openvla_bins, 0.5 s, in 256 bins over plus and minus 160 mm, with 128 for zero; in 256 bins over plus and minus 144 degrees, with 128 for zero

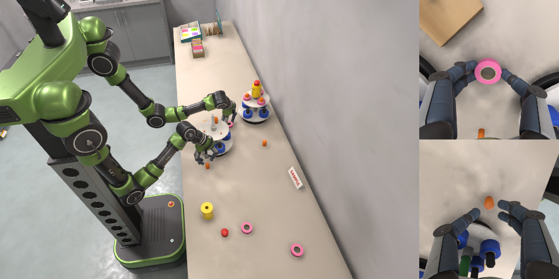R -15 101 1240, 7 68 73, -97 21 -10, 30, tips 0 -24 145, 12 23 147, -12 23 146. L 117 -95 1480, 7 68 73, 66 -58 47, 38, tips 0 27 145, 12 -28 146, -12 -27 146. Base. Camera 1044, -7 -68 -73

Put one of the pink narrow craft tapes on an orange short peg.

128 128 128 128 128 128 61 128 128 128 128 128 128 128 128 128 124 96 90 128 129 129 46 128 128 128 128 128 128 128 128 128 128 128 128
